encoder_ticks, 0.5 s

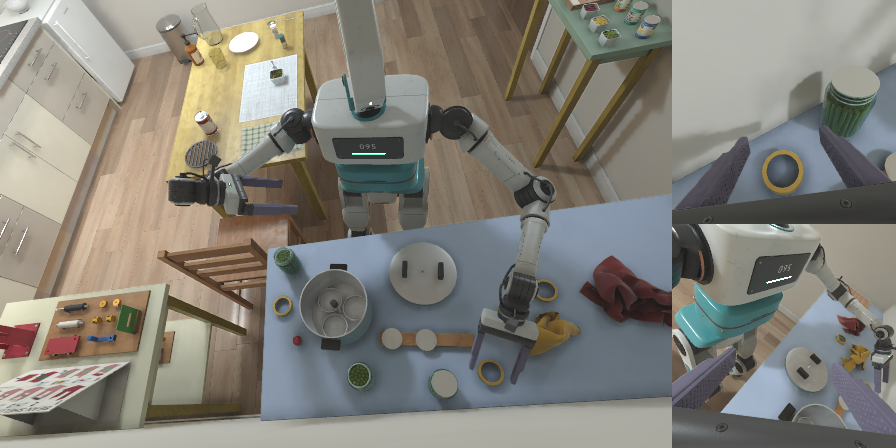R joints 71 51 -23 95 -41 114 -64, 333 -209 421, -34 73 -59, 76 58 29, 128. L joints 44 51 -39 82 -122 50 6, 680 367 106, 72 -16 -68, -21 -98 1, 94. Torso joints 367. Base. Camera 784 147 1161, -44 -23 -87, -15 97 -19
2853,2632,1783,3131,1582,3349,1322,128,2547,2631,1605,2981,655,2613,2115,94,367,0,0,2048

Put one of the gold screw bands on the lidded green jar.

2853,2632,1783,3131,1582,3349,1322,128,2509,2621,1595,2927,669,2558,2069,94,367,0,0,2048
